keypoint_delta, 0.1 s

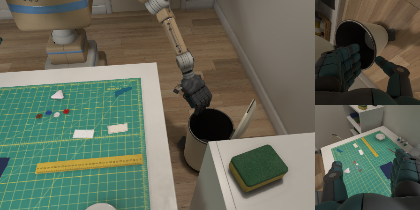R -503 391 493, 74 57 -35, -43 1 -90, 156, tips 0 -96 181, 43 93 184, 14 93 184, -14 93 184, -43 93 184. L 212 1019 867, 30 88 -36, -57 47 67, 45, tips 0 37 180, 43 -34 184, 14 -34 184, -14 -34 184, -43 -34 184. Camera 1423, 0 76 65, 100 1 0

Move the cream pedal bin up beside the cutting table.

R500501500500500499500501499t500500500i500500500m500500500r500500500l500500500 L500505500497502504502497498t500501500i500499500m500499500r500499500l500499500
